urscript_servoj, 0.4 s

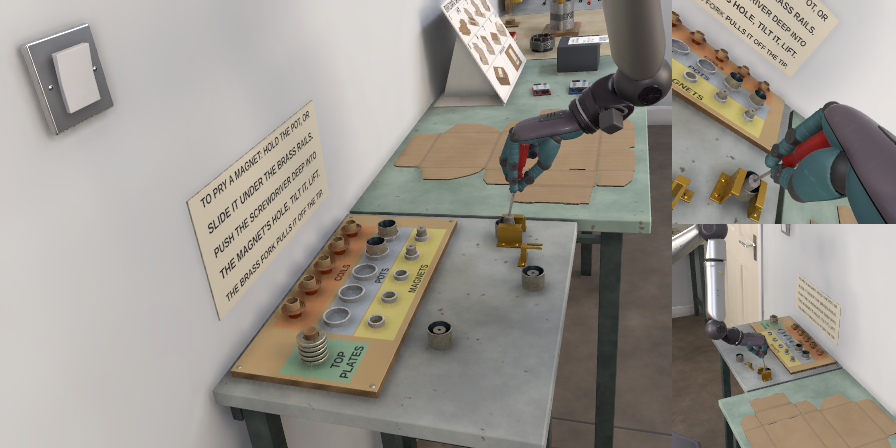R joints 19 61 -29 114 -51 -69 27, 483 -218 90, 33 4 -94, 94 9 33, 0, tips 15 44 123, 26 51 126, 7 49 124, -10 43 55, -22 42 50. Torso joints 788. Base. Camera 242 772 554, 46 -77 -44, -88 -44 -15
servoj([0.3354, 1.0638, -0.5060, 1.9911, -0.8840, -1.1979, 0.4717])
rq_move(255)
set_thumb([0.015, 0.044, 0.123])
set_index([0.026, 0.051, 0.126])
set_middle([0.007, 0.049, 0.124])
set_ring([-0.010, 0.043, 0.055])
set_little([-0.022, 0.042, 0.050])
set_torso([0.788])
set_base([0.000, 0.000, 0.0000])

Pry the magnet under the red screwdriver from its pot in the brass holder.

servoj([0.2124, 0.9506, -0.5694, 1.9284, -1.0860, -0.9205, 0.7430])
set_thumb([0.017, 0.064, 0.114])
set_index([0.021, 0.039, 0.120])
set_middle([0.006, 0.041, 0.119])
set_ring([-0.010, 0.043, 0.056])
set_little([-0.022, 0.042, 0.051])
set_base([0.000, 0.000, -0.0004])
